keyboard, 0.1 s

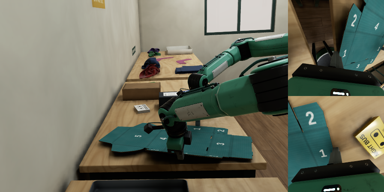R 233 504 1291, 0 100 1, 34 -1 94, 0. L 104 472 911, 14 91 38, 30 -40 86, 0. Base. Camera 1316, -1 26 96, 100 5 0

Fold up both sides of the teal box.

L> d4 r6 w11 B 0 0 -0.1
